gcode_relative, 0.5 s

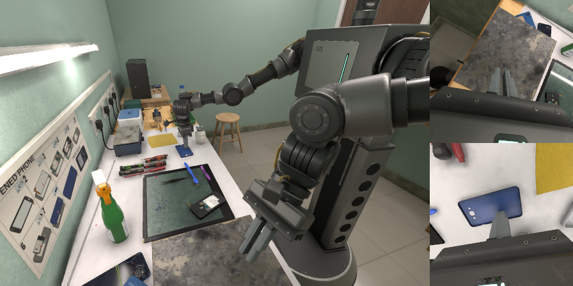R 645 -259 22, -2 -1 -100, 22 -97 0, 0. L 538 444 175, 52 24 -82, 42 -91 0, 8. Camera 636 651 521, -14 -87 -48, -99 16 0

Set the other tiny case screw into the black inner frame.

T1 G91 G1 X-2.1 Y-0.4 Z0.4 A0.0 B-0.1 C0.5 S9.0
T2 G91 G1 X0.0 Y0.0 Z0.0 A0.0 B0.0 C0.0 S9.1
